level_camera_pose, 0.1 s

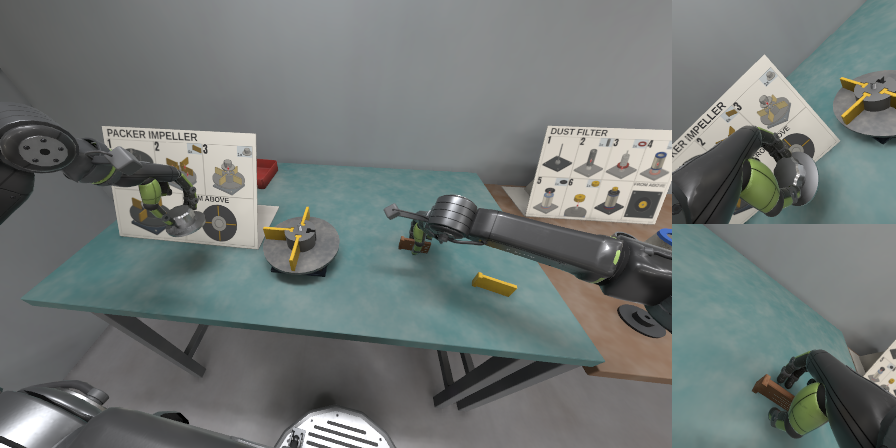R 215 452 406, 0 100 3, 25 -3 97, 35, tips 16 22 124, 24 72 125, 6 72 126, -10 40 66, -21 39 59. L -332 305 365, 0 100 0, -24 -1 -97, 39, tips 16 -20 124, 25 -72 125, 6 -74 126, -10 -43 56, -22 -42 51. Base. Head 12 43. Camera 479, 0 68 73, 100 0 0
R554613352500600503525497597035t500500500i500500500m500500500r500500500l500500500 L417576341500600500476499403039t500500500i500500500m500500500r500500500l500500500 B500500500 E500500

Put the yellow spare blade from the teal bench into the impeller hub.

R555606351500600503526497597035 L417576341500600500476500403024t503457482i497522493m499522492r500501500
